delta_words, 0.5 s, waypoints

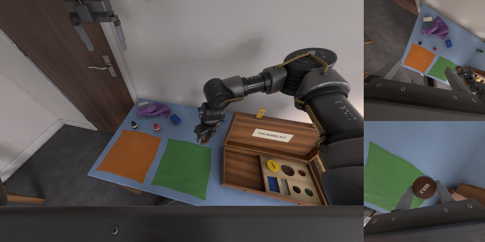R 113 544 318, -1 100 2, 85 0 52, 56. L -266 173 475, 0 100 0, 100 0 0, 110. Base. Head 0 52. Camera 642, 0 78 62, 100 0 0

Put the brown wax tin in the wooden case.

R right 65 near 66 tipnear 1 ccw 4 tipright 1 close 5 L right 0 tipaway 0 B500500500 E500500
